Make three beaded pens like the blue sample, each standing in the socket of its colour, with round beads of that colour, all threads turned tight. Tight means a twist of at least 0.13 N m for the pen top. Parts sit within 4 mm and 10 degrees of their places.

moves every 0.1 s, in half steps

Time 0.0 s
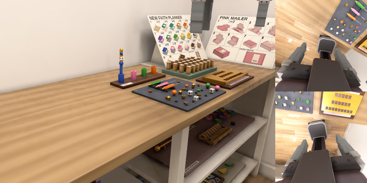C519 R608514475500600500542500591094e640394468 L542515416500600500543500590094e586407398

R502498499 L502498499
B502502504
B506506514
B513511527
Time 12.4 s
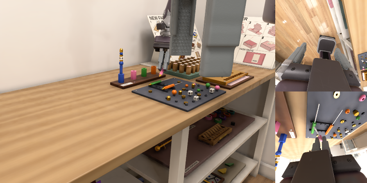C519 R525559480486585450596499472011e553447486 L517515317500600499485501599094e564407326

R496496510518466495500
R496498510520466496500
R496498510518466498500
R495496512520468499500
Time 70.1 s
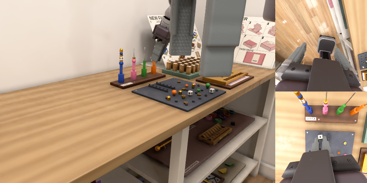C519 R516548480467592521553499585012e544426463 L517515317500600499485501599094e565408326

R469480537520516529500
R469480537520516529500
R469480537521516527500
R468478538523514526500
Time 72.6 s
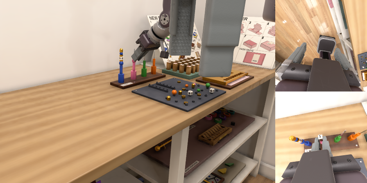C519 R498552500448571548567500574012e539443467 L517515317500600499485501599094e565408326

hold
hold
hold
R501496499
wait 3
R501498499500500500510
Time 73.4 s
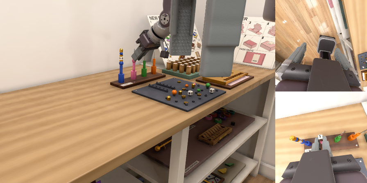C519 R498552500448571548567500574012e539442467 L517515317500600499485501599094e565408326

R501498499500500500506
hold
hold
hold
hold
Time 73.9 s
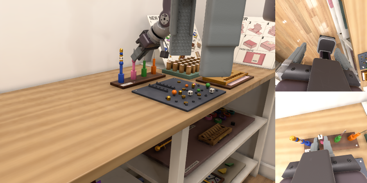C519 R498552500448571548567500574018e539442466 L517515317500600499485501599094e565408326

R515496487
R531494474
R548498468496500496500
R561506469490500491500
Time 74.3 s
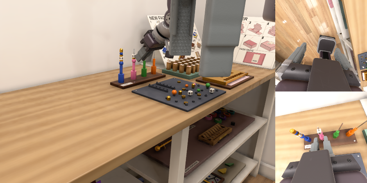C519 R502552497448571547567500574018e540441466 L517515317500600499485501599094e565408326

R564514483484502485500
R565526497478502477500
R567530504475500474500
R570530504473500473500
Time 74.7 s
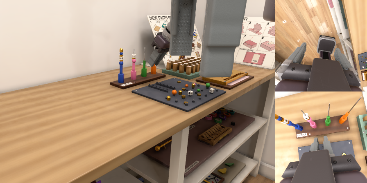C519 R516556494459583537568501573018e545438471 L517515317500600500485500599094e565408326

R568528502475502472500
R565526502475502472500
R567526501475500472500
R565524502477500471500
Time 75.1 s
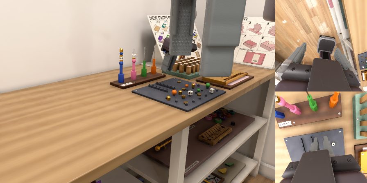C519 R532563495480596518569501573018e550438479 L517515317500600500485500599094e565408326

R562522503479500473500
R557520500479500476500
R545516501484500482500
R530508500488500489500
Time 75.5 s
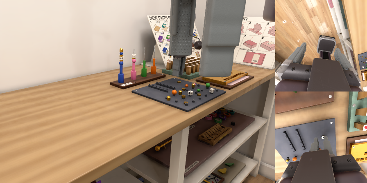C519 R543568496497600503568500573018e554442485 L517515317500600499485501599094e565408326

R517502499494500495500e501504514 Le500502500
hold
hold
hold
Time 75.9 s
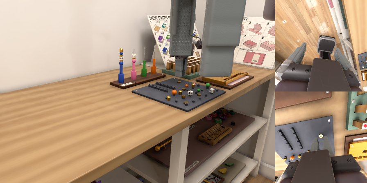C519 R545569496500600500568500573018e554442486 L517515317500600499485501599094e565408326

R499506501 Le504508501
R497516503
R499520501
R500520500
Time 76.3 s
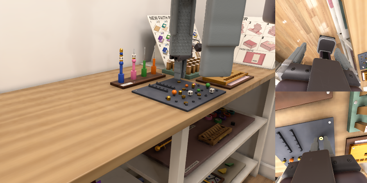C519 R545572496500600500568500573018e553445487 L517515317500600499485501599094e566409326

R501520499
R501514499
R503508497
R501502499
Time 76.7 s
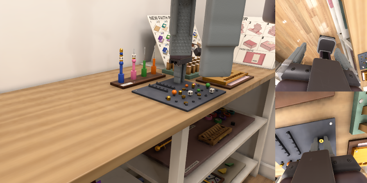C519 R545576496500600500568500573018e553449487 L517515317500600499485501599094e566409326

hold
hold
R501498499500502500491
hold
hold
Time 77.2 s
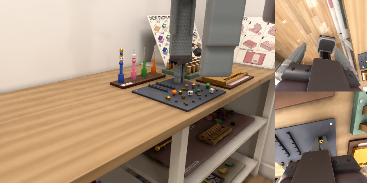C519 R545576496500600500569500572012e553449487 L517515317500600499485501599094e566409326

hold
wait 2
R503482500
R500462500
R489444498
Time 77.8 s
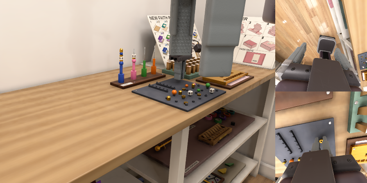C519 R544571496500600500569500572012e553446487 L517515317500600499485501599094e566409326

R474434496
R450434495
R432438495
R422442494
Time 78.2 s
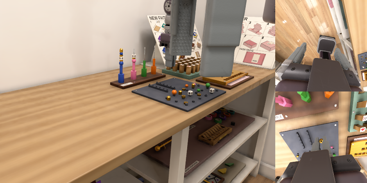C519 R532557496500600501569500572012e550435480 L517515317500600499485501599094e566409326

R420444495
R422444494
R423444495
R421444498
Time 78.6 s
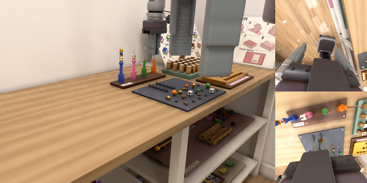C519 R514545495500600500569500572012e546429473 L517515317500600499485501599094e566409326

R420446505
R424456518
R433468529
R455480529
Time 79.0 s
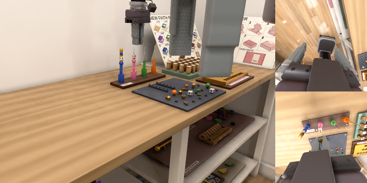C519 R498537499500600500569500572012e542432470 L517515317500600499485501599094e566409326

R473488524
R489494512
hold
hold
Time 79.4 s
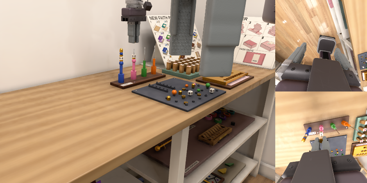C519 R496536502500600500569500572012e541435471 L517515317500600499485501599094e566409326

hold
R503512500
R506526500
R506526500
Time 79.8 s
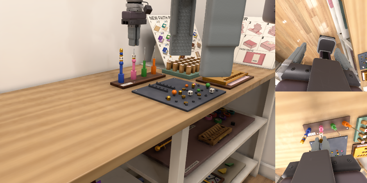C519 R496540502500600500569500572012e541437472 L517515317500600499485501599094e566409326

R504518498
R503514497
R503518497
R501524499
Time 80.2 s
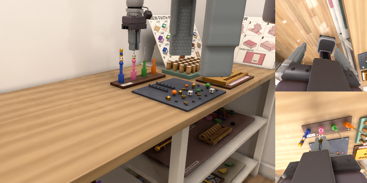C519 R496544502500600500569500572012e540440472 L517515317500600499485501599094e566409326

R503528500
R503518500
hold
hold
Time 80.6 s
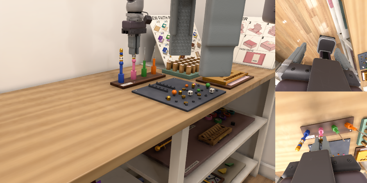C519 R496548502500600500569500572012e539443473 L517515317500600499485501599094e566409326

hold
R501496499500500500508
hold
hold
hold
